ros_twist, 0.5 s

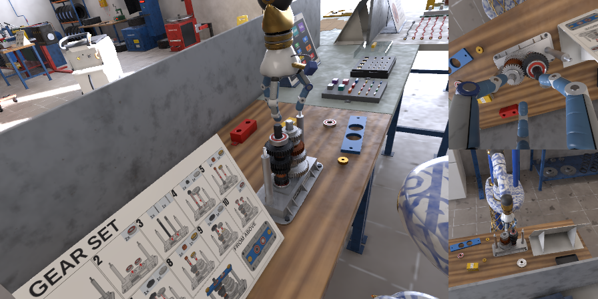R 504 -17 256, 0 -1 -100, 80 61 -1, 61, tips 0 -39 147, 33 19 146, -34 19 147. Base. Camera 231 540 555, 55 -63 -54, -81 -56 -17

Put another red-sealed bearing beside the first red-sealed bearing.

twist: {linear: {x: 0.001, y: 0.057, z: -0.113}, angular: {x: 0.00, y: 0.00, z: 0.08}}
gripper: {position: 0.061}
thumb: {thumb_x: 0.000, thumb_y: 0.000, thumb_z: 0.000}
index: {index_x: 0.000, index_y: 0.000, index_z: 0.000}
middle: {middle_x: 0.000, middle_y: 0.000, middle_z: 0.000}
cmd_vel: {linear: {x: 0.000, y: 0.000}, angular: {z: 0.000}}
